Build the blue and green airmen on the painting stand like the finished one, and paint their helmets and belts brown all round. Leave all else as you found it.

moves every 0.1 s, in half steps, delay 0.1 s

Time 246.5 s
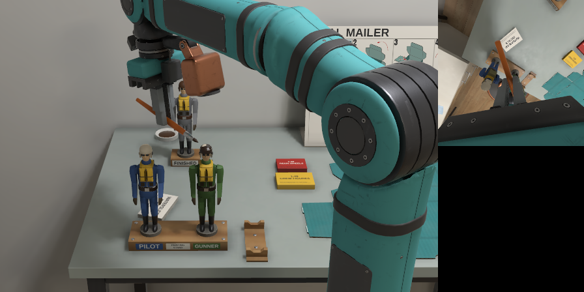C528 R479620505509599492567500574010

R490458537
R481456576
R473468607
R467484628
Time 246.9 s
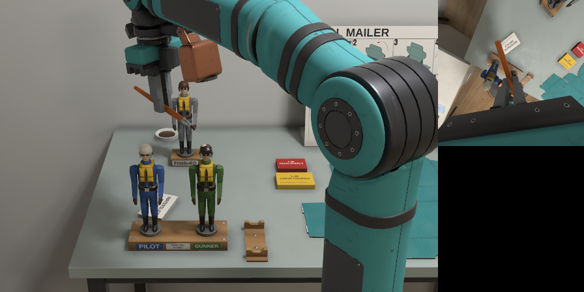C528 R477614514509599492567500574010

R464494633500498500500
R466502634501494502500
R464508631503486505500
R466514634506478508500
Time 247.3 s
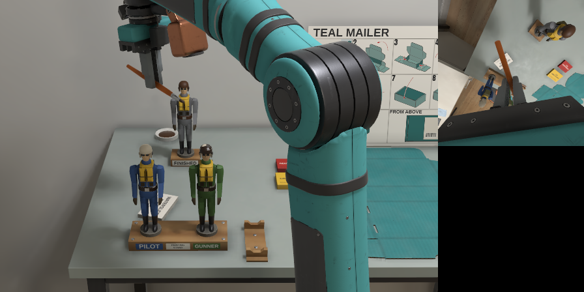C528 R470613539509599491565501576010

R464522633508470510500
R464532631509462513500
R463542629511458513500
R464554625513454514500
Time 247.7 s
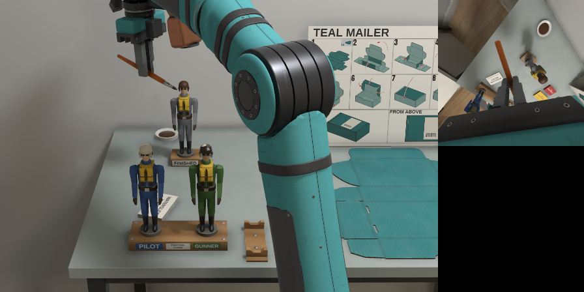C528 R463618564503600496548502588010

R464564619515452514500
R468580609517452513500
R471590598517454513500
R474606582518456511500
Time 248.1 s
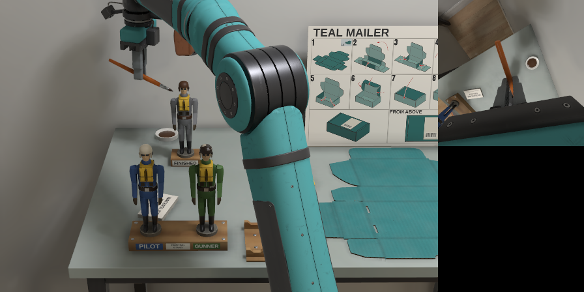C528 R457632586494600504519497598010

R478614567518460511500
R486620544516464509500
R491614526513470506500
R495592509510480503500
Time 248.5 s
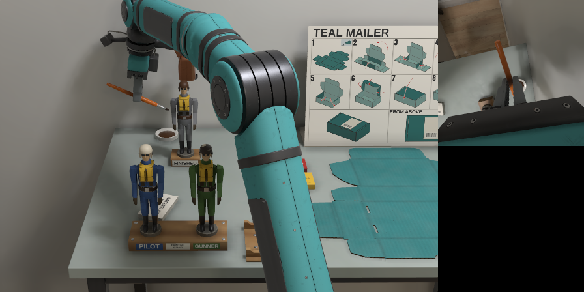C528 R453653598486598511494488599010

R495568503
R499540498
R499524498
hold
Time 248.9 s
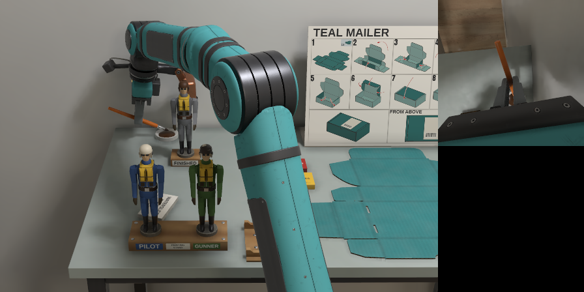C528 R452666599484598513488485598010

hold
R501500498
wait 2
R501470496500498500500
R502436492500496500500
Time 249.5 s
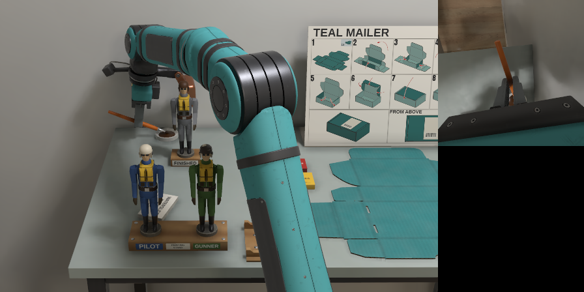C528 R452666599485598513488485598010

R503394482501492498500
R505374466501488496500
R509370444500484494500
R513378423500482492500
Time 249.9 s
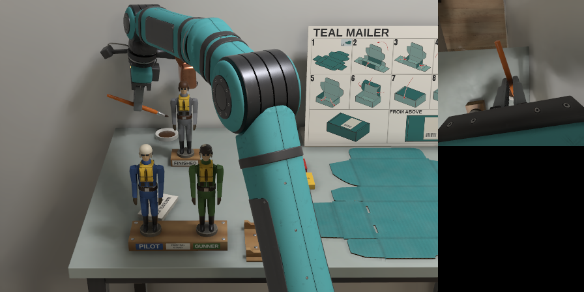C528 R453648596485598513482485597010

R517392405498480491500
R519406391498480491500
R520420379498478491500
R521436371499478489500
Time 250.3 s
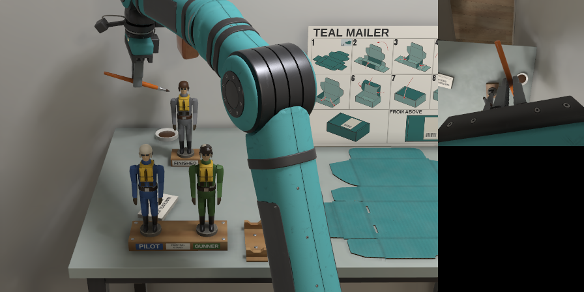C528 R456629578489599511469487594010

R522446365499476489500
R523454361498476491500
R526462358498474491500
R528470358498474491500
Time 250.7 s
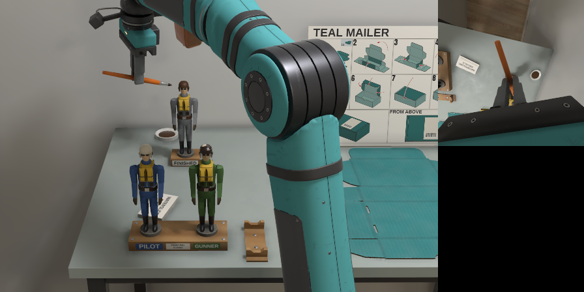C528 R461619553494599509454489588010

R527480356499474489500
R526484358499476489500
R529488356498476491500
R531492357498476493500
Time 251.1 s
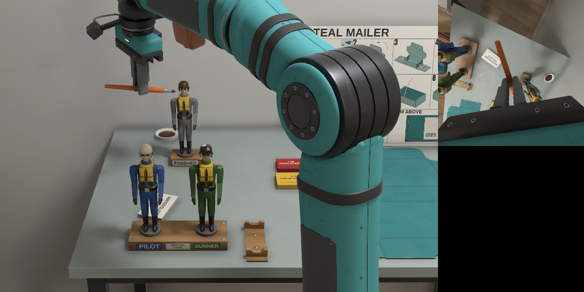C528 R466616527499600508440493580010

R532500358498478493500
R532504359498478493500
R532512359498480493500
R531518363498482493500
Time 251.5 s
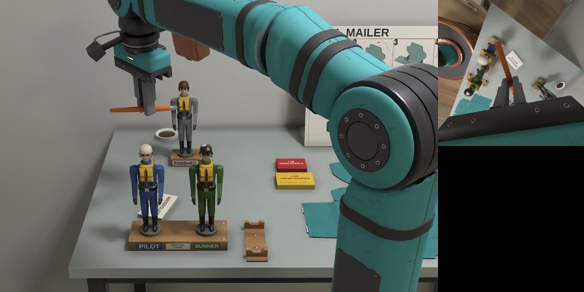C528 R472616500503600508428496570010

R535526373497484495500
R536532392497486495500
R532534422499490498500
R523530452499494498500
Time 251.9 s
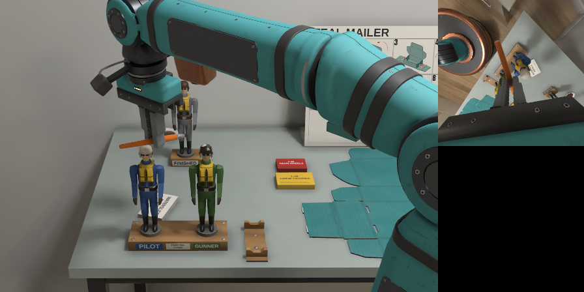C528 R478622478505600507422500562010

R514518479
R506508491500498500500
hold
hold
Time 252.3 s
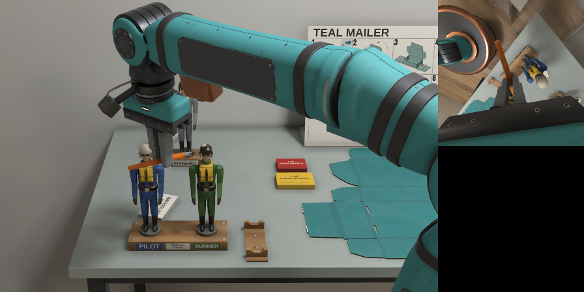C528 R480625474506600507420500560010

hold
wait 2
R511498499
R519498499500502500500
R518496496
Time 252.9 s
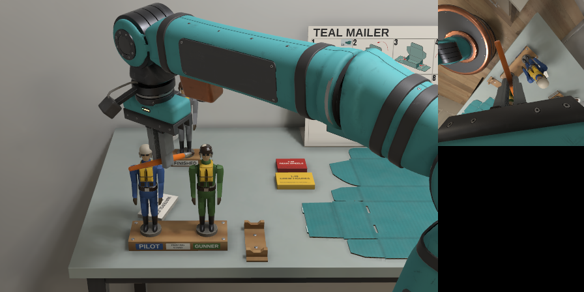C528 R481625474506600507420500560010

R510496494
R505498491
R503498488
R503498488
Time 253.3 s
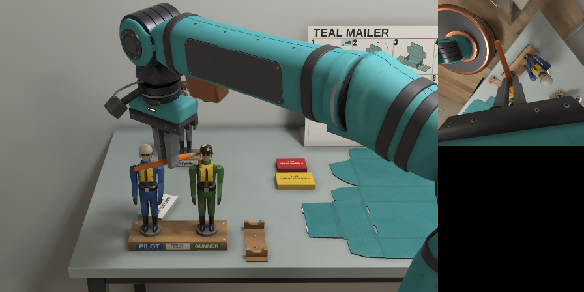C528 R483625473505600507420500560010

R505498491500498500500
R510498486500480500500
R518498478500460500500
R532498465500446500500
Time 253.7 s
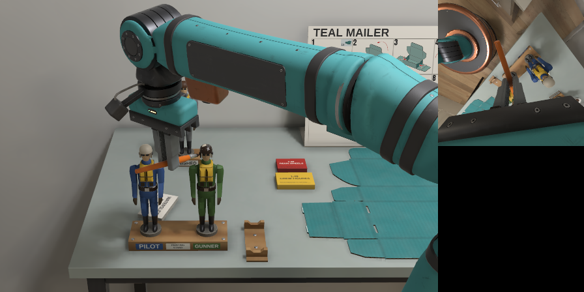C528 R484625471505600508416500554010

R546498459500442500500
R559496464500442500500
R569498475500442500500
R573498491500442500500
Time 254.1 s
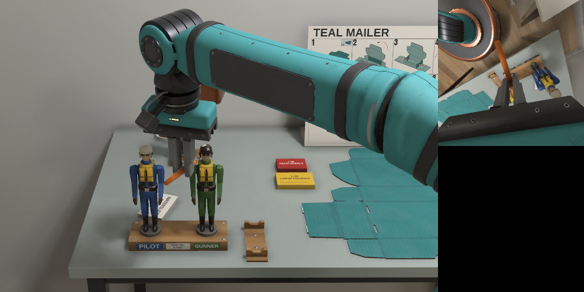C528 R492625464502600509402500520010

R574500502502442501500
R568498516502442501500
R563498527502442501500
R550498536501442498500
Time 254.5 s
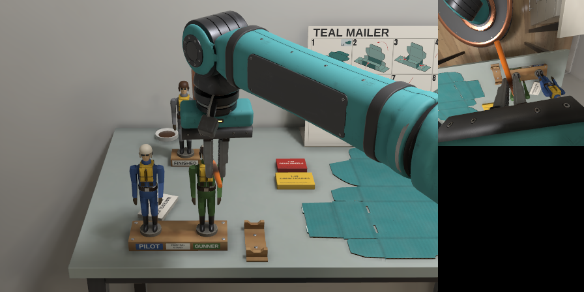C528 R506625465497600509402499482010

R541498538501442498500
R532498534501442498500
R526500526500444500500
R515498514500462500500
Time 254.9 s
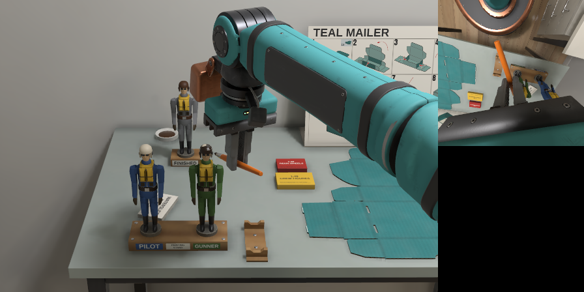C528 R513625472495600508415500447010

R506498502
R500498492
R499498487
R499498489
